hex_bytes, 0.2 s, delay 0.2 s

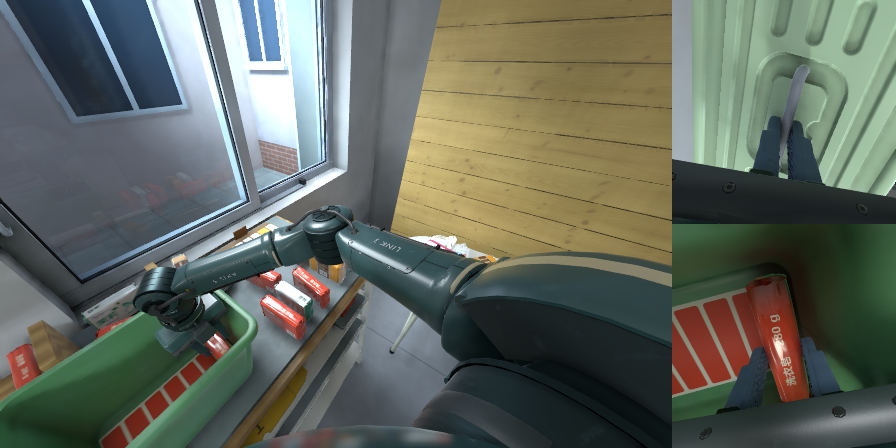R -276 515 258, 8 99 8, 58 -11 81, 36. L -602 310 -103, -20 97 14, 79 24 -56, 9. Base. Camera 610, 0 58 81, 100 0 0

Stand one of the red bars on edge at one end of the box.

8058077B98008008008A4800800800800800800FFF800800800
